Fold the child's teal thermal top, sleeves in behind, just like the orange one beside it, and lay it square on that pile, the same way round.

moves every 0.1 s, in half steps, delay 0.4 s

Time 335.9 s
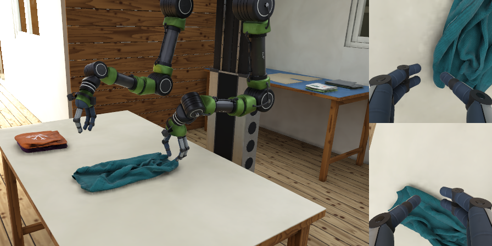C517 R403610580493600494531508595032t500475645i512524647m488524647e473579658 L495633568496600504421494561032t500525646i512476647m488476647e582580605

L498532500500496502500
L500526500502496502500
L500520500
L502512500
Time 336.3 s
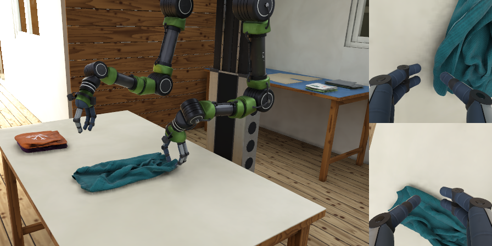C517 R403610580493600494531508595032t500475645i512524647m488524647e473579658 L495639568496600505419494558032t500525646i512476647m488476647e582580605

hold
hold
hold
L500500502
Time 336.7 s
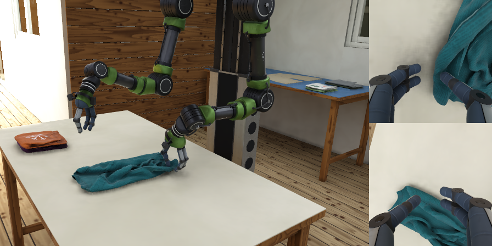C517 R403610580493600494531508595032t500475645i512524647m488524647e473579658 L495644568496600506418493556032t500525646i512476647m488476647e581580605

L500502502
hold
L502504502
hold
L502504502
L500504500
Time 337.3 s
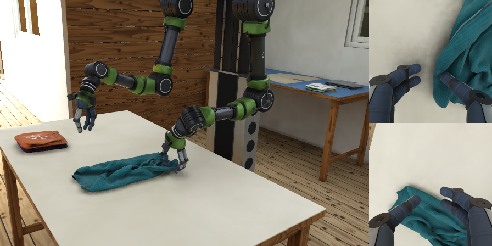C517 R403610580493600494531508595032t500475645i512524647m488524647e473579658 L495644568496600506418493556032t500525646i512476647m488476647e581580605

L500504500
L500504500
L500504502
L502504502
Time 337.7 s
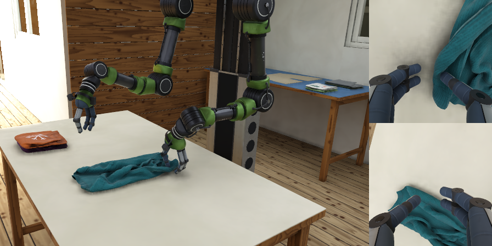C517 R403610580493600494531508595032t500475645i512524647m488524647e473579658 L495645568496600506418493556032t500525646i512476647m488476647e581580605

L502504502
L502504502
L500504502
L500504502
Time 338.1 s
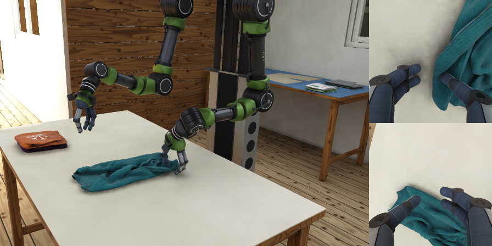C517 R403610580493600494531508595032t500475645i512524647m488524647e473579658 L494646567496600506418493556032t500525646i512476647m488476647e581580604

hold
Lt500500499i500501500
hold
hold
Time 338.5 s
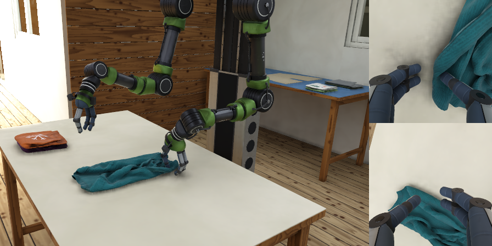C517 R403610580493600494531508595032t500475645i512524647m488524647e473578658 L494647568496600505418493556032t500525646i512476646m488476647e581580604

hold
Li500501501
hold
Lt500497501i500504501m500504500
Lt500496500i500505500m500505500
Lt500496500i500505500m500505500
L502502502t500495500i500505500m500505500
Lt500495500i500505500m500505500
Lt500495500i500505500m500505500
Lt500495500i500505500m500505500
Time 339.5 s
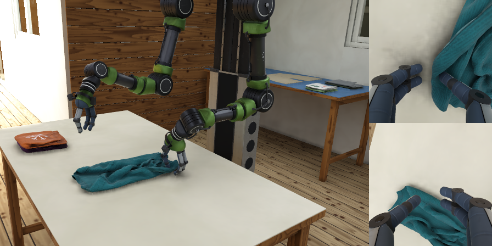C517 R403610580493600494531508595032t500475645i512524647m488524647e473578658 L494647568496600505418494556026t500522645i512479647m488480647e581580604

Lt500495500i500504500m500505500
Lt500495500i500504500m500505500
Lt500495500i500504500m500505500
Lt500495500i500504500m500505500
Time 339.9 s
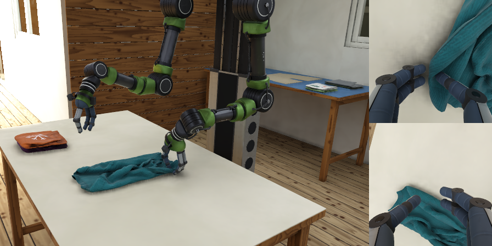C517 R403610580493600494531508595032t500475645i512524647m488524647e473579658 L494647568496600505418493556014t500516645i512485646m488486647e581580604

Lt500495500i500504500m500506500
L500502500t500495500i500505500m500506500
Lt500494500i500505500m500506500
Lt500499499i500506500m500507499
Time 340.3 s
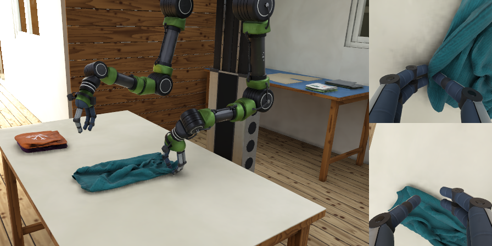C517 R403610580493600494531508595032t500475645i512524647m488524647e473579658 L494647568495600506418493556004t500511646i512489646m488491647e581580604

L502504500i500507499
L502504500i500508499m500504498
Lt500493497i500505498m500507497
L500502502t500483493i500511495m500513494
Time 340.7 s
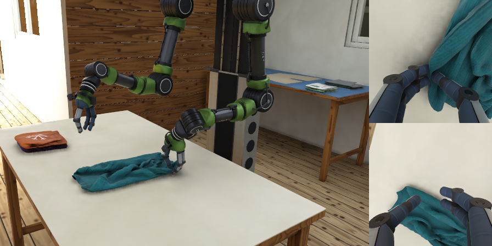C517 R403610580493600494531508595032t500475645i512524647m488524647e473578658 L494646568495600506418493556001t500510647i512491648m488493648e581580604

Lt500475487i500517490m500520489
Lt500473485i500520489m500522488
hold
Li500520489
hold
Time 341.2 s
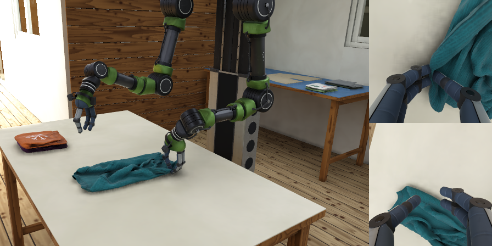C517 R403610580493600494531508595032t500475645i512524647m488524647e473579658 L494647568495600506418493556000t500511646i512494647m488496647e581580604

L502502502
hold
L502504502
hold
hold
L502502500
hold
hold
L502504502
hold
L502502502
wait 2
L504500500500502500500
L506498498500504500500
L508494496500506502500
L510490493500508502500
L511488489502510502500
L513488487502512504500
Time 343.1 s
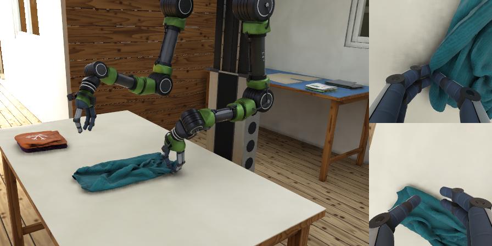C517 R403610580493600494531508595032t500475645i512524647m488524647e473579658 L494647568495600506418493556000t500511646i512494647m488496647e581580604

L513490485502512504500
L515494483502514504500
L517496483502514504500
L519498481502514504500
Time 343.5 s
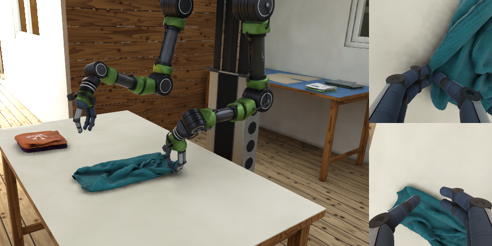C517 R403610580493600494531508595032t500475645i512524647m488524647e473579658 L496645566495600507421492560000t500511646i512494647m488496647e580580605

L519500481502512502500
L517500481502510502500
L515500483500508502500
L511498485500506502500
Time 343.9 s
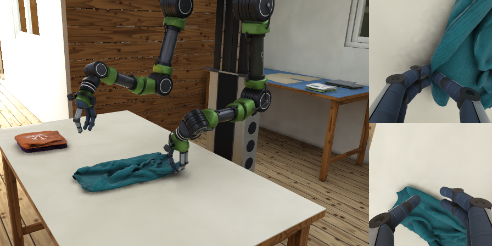C517 R403610580493600494531508595032t500475645i512524647m488524647e473579658 L498644563493599508426489566000t500510646i512494647m488496647e578580605

L507498492
hold
hold
L502500502
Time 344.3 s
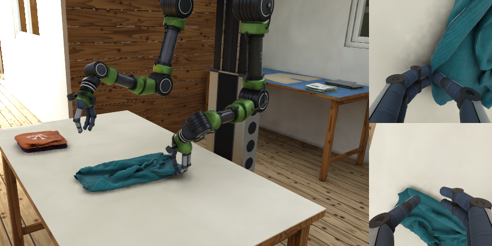C517 R403610580493600494531508595032t500475645i512524647m488524647e473579658 L501644560492599510430487570000t500510646i512494647m488496647e576581605

hold
hold
hold
hold
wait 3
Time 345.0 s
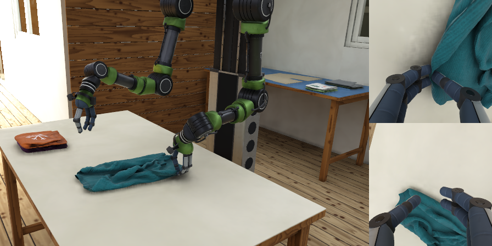C517 R403610580493600494531508595032t500475645i512524647m488524647e473579658 L501644559492599510431487571000t500510646i512494647m488496647e576581604

L500498502498502498500
L498496504496502496500
L496492506494502494500
L497490508492502493500
L495490510490504493500
L493490510487504491500
L491492513485504489500
L489490515485504487500
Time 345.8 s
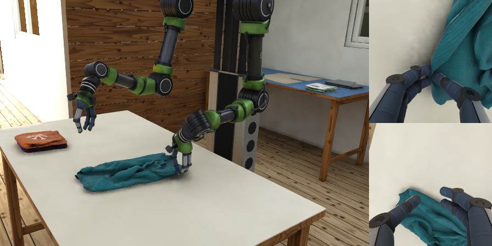C517 R403610580493600494531508595032t500475645i512524647m488524647e473579658 L501644560495600507432491572000t500510646i512494647m488496647e577581604

L487490519483504485500
L485490521483504485500
L484490525481506483500
L482490527481506481500
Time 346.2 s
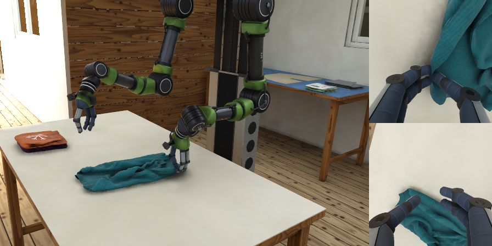C517 R403610580493600494531508595032t500475645i512524647m488524647e473579658 L499642561501600499433501574000t500510646i512494647m488496647e578581603

L480492531479506481500
L478494533479506481500
L478498533479508479500
L480500533481508479500
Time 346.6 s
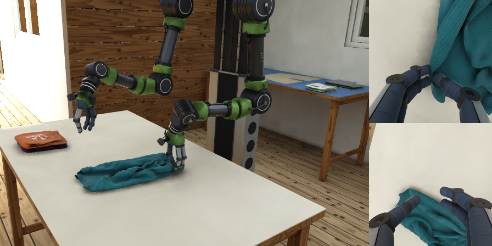C517 R403610580493600494531508595032t500475645i512524647m488524647e473579658 L497641565511599488436516575000t500510645i512494647m488496647e578581600

L482502531483506479500
L482504531483506481500
L484506529483506483500
L486506527485506483500
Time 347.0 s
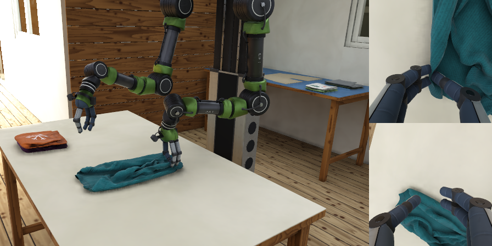C517 R403610580493600494531508595032t500475645i512524647m488524647e473579658 L494640569520595477441531575000t500510645i512494647m488496647e576581597

L487506523487504485500
L489504521489502489500
L491506519491502491500
L495506514494502492500
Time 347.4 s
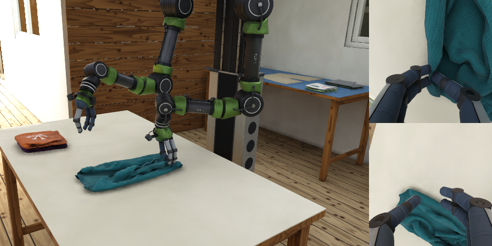C517 R403610580493600494531508595032t500475645i512524647m488524647e473579658 L491641575531589465449546573000t500509645i512494647m488496647e568582594

L495506512496502492500
L497504510496502492500
L497504510496502494500
L499504508496502496500
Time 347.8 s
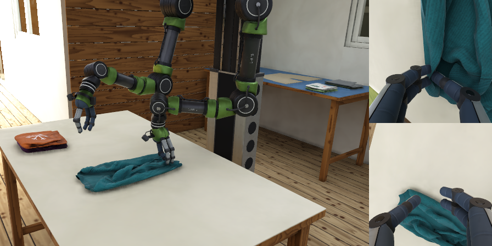C517 R403611580493600494531508595032t500475645i512524647m488524647e473579658 L489642578536584459453554570000t500509645i512494647m488496647e563582593

hold
hold
hold
Lt500476487i500519490m500521489
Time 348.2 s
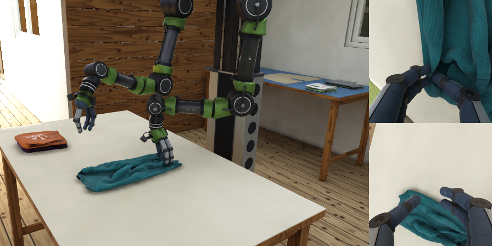C517 R403611580493600494531508595032t500475645i512524647m488524647e473579658 L488643579538582457456557570000t500509645i512494647m488496647e561582593

Lt500484492i500511494m500512493
R502498500500500498500 L500498502t500502498i500495498m500494498
Lt500514500i500484499m500483499
R500498498 Lt500517501i500482500m500481500
L500498502t500515502m500484501
R500500498 L498498504t500506500i500493500m500492500
R502500498 L498496504t500501500i500498500m500498500
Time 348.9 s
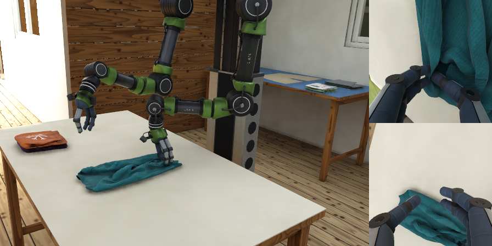C517 R403610580493600494531508595032t500475645i512524647m488524647e473578658 L488643579538581456457558569001t500510644i512492646m488493646e560582593

R502500498502500500500 L498496504
R502500498 L498494504
R502500496 L496492506502500502500
R502500496 L497490508504498504500
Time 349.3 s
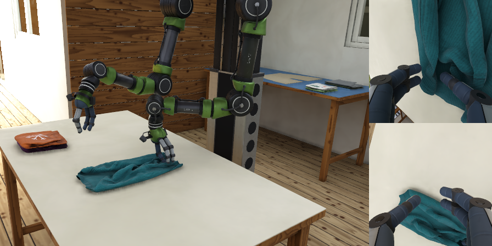C517 R403611580494600494531508595032t500475645i512524647m488524647e473578657 L487643580538581456457558569033t500525645i512476646m488476647e560582593

R502500496 L495488510504498506500
R502500496 L495484510504496506500
R502500496 L493480510506498508500
R500500494 L493478510506498508500
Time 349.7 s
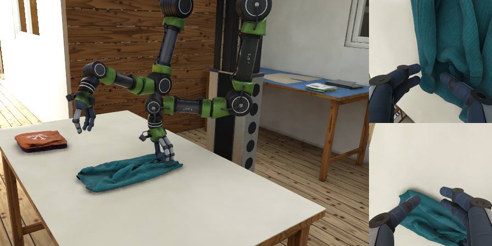C517 R403611579494600495531507595032t500475645i512524647m488524647e472578657 L487642580538582457456557570032t500525645i512476646m488476647e560582593

R500500494500500498500 L495478508506498506500
R500500494 L496476506504496508500
R500498494 L496474500505488512500
R500500494 L498470492507480518500
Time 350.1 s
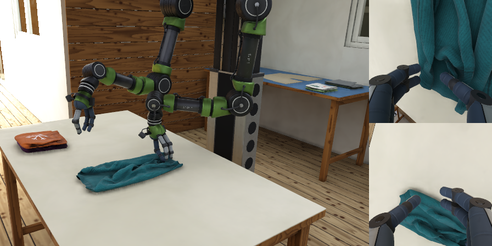C517 R403611578494600495531507595032t500475645i512524647m488524647e472578656 L485639582536584460453553571032t500525645i512476646m488476647e560582593

R502500494 L495464484507474524500
R502500494 L493458476508470526500
R502500494 L488454469508470526500
R502500494 L484454461508470526500
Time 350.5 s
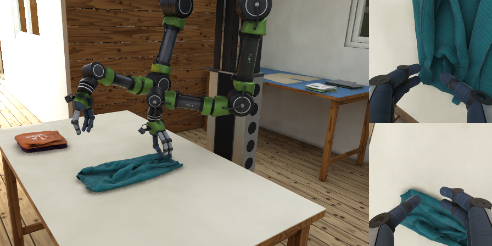C517 R402611577495600495531506595032t500475645i512524647m488524647e471577655 L484635583533587464448548570032t500525645i512476646m488476647e562582593

R502502494 L479454455508470526500
R501502492502502498500 L475456453508470526500
R501504490 L473460452508470526500
R501504488502504498500 L471468452508470526500
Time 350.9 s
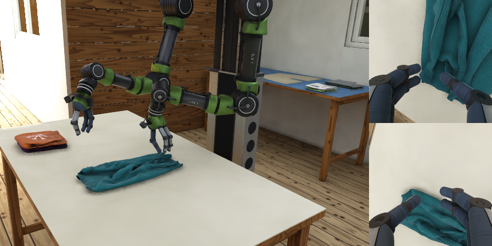C517 R402612576495600495531506595032t500475645i512524647m488524647e471577655 L483630580526593472432538563032t500525645i512476646m488476647e565582593

R501506486 L469476454505470524500
R503506484 L467484458505470520500
R503508484502502498500 L465492458505472516500
R505510482 L461498458505472510500
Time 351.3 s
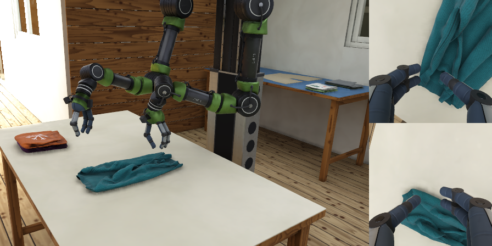C517 R402612574496600496532505595032t500475645i512524647m488524647e470577653 L477622571515597482416522550032t500525645i512476646m488476647e566582594

R503512480 L459500456504474506500
R505512478500502500500 L455500457502474504500
R505512478500504500500 L453500453502474504500
R507514478502504498500 L451500451502472504500
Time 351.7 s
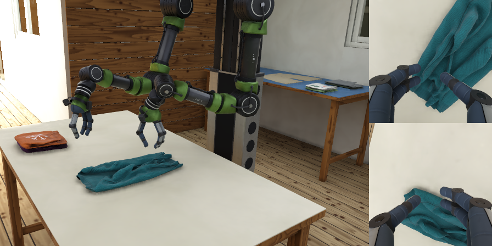C517 R402614572497600497533504594032t500475645i512524647m488524647e469576651 L471620564506599488407510535032t500525645i512476646m488476647e563582592

R506514476 L449502449504472506500
R506516474502502498500 L447502447504472506500
R506514472 L444504445502474506500
R506516472500502500500 L442506443502474504500
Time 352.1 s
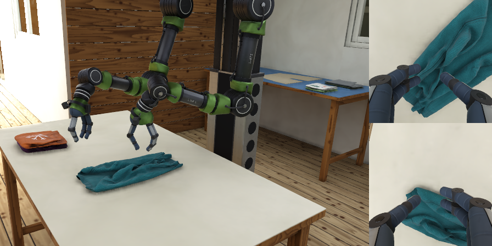C517 R403616568497600497535503594032t500475645i512524647m488524647e468575649 L463620556506599491402508520032t500525645i512476646m488476647e555581589

R506516474500502500500 L442508445502474504500
R506516474 L442508445502476504500
R504514474500504498500 L443508447502478504500
R506514476 L445510449502478504500
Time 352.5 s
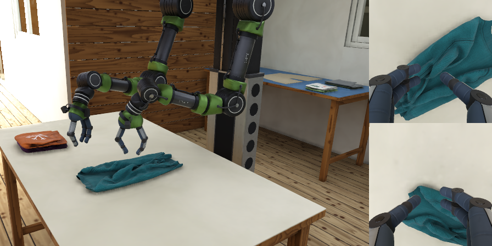C517 R404619563499600498536502593032t500475645i512524647m488524647e467574645 L454621547504600494400505505032t500525645i512476646m488476647e545579584

R506514476 L449510451502480504500
R507514478502502500500 L451510453502480504500
R505512480 L455510457502482504500
R505510482 L457510461502484504500
